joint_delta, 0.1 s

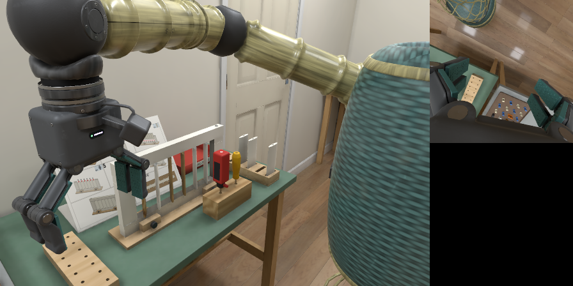R joints 112 -23 97 81 111 91 -75, 406 487 391, 0 0 -100, 0 100 0, 112. Torso joints 628. Base. Camera 113 673 623, 48 -78 -39, -85 -53 0

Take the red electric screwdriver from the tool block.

R492541494554498493518495 B500500500
